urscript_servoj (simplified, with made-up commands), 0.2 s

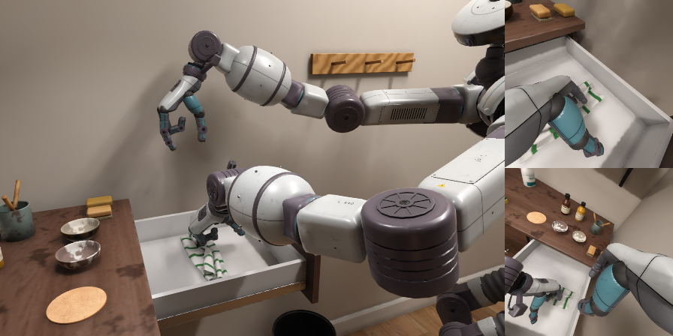R joints 116 -22 -23 37 30 -93 -3, 894 277 1049, -20 -7 -98, 72 66 -20, 38, tips 21 18 153, 21 98 155, 9 54 92. L joints 99 61 -76 96 76 -51 68, 801 277 772, -11 -59 -80, -90 -28 33, 68, tips 21 2 153, 22 -118 155, 9 -55 93. Torso joints 332. Camera 362 1091 1275, 37 -88 -31, -92 -38 -1
right: servoj([2.0249, -0.3762, -0.4007, 0.6485, 0.5151, -1.6171, -0.0583])
right: rq_move(174)
right: set_thumb([0.021, 0.018, 0.153])
right: set_index([0.021, 0.098, 0.155])
right: set_middle([0.009, 0.054, 0.092])
left: servoj([1.7227, 1.0600, -1.3200, 1.6818, 1.3350, -0.8874, 1.1862])
left: rq_move(110)
left: set_thumb([0.021, 0.002, 0.153])
left: set_index([0.022, -0.118, 0.155])
left: set_middle([0.009, -0.055, 0.093])
set_torso([0.332])

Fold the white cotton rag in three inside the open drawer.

right: servoj([2.0262, -0.3773, -0.4008, 0.6450, 0.5152, -1.6153, -0.0590])
right: rq_move(175)
right: set_index([0.021, 0.097, 0.155])
right: set_middle([0.009, 0.055, 0.092])
left: servoj([1.7120, 1.0885, -1.3154, 1.7026, 1.3494, -0.8864, 1.1766])
left: set_index([0.021, -0.117, 0.155])
